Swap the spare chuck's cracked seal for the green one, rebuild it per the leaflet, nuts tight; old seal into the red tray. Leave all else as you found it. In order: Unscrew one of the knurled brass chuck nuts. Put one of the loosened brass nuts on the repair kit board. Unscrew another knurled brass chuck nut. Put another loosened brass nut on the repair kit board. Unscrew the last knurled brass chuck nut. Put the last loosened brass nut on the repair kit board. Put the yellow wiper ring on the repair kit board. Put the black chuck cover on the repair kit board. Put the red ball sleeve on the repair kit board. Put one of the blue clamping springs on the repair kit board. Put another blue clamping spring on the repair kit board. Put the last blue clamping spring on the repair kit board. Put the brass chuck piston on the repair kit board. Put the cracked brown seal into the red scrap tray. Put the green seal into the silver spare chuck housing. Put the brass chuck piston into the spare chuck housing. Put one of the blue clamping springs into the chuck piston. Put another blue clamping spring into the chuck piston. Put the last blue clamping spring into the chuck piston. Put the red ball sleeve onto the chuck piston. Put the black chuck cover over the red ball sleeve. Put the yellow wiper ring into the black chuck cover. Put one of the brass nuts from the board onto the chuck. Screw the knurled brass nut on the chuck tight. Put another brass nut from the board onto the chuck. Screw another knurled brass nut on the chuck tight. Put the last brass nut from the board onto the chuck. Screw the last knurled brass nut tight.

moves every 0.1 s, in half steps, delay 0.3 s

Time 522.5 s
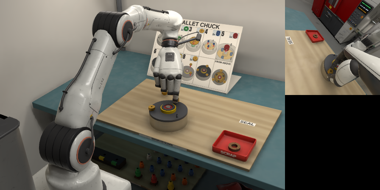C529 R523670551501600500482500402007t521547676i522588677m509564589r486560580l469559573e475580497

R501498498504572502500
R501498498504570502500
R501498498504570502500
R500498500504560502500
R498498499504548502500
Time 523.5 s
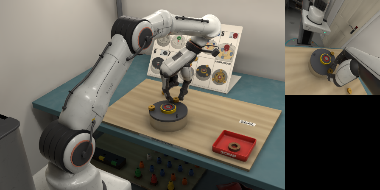C529 R524670552500600499403500477008t522547676i522588677m509564589r486560580l469559573e489582490

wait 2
Rt501506499i501494499
Rt500502500i500498500
Rt500499500i500501500
R499498497i500501500
Rt500498500i500502500
Rt500498500i500503500
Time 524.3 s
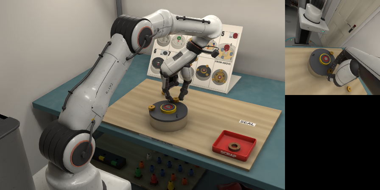C529 R524670552500600500402500480009t522545677i522589678m509564589r486560580l469559573e489581488

Rt500494500i500505500m500500502r500499501l500499501
Rt500493500i499505500m500499507r500499502l501497504
Rt500494500m500499506r500498509l501497508
Ri499502500m500499510r500499507l500499506
Rm500500506r500499504l500499504
R498490499500488500500m500501506r500500503l501500502
R498480499500474500500m500500503l501500502
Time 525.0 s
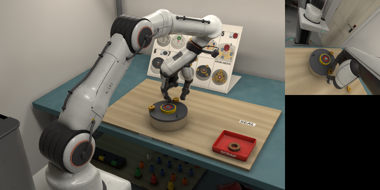C529 R524670552500600500402500480020t522538677i522596678m509563594r486559584l469556577e489581488

R498482499500454500500m500500503r500500503l501500502
R498488499500436500500m500500503r500500503l500500503
R498494499498422499500m500500503
R496498498498412499500r500499502
R495500497496404498500
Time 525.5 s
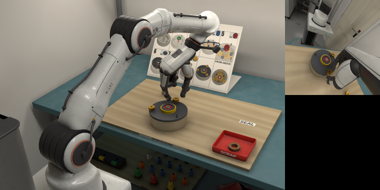C529 R524667552500600501408500461021t522537677i521597678m509562602r486558590l470556582e488583491

R496498495496398498500
R497498496496394498500
R500496496497394496500
R499496497497394496500
R497496496499394497500
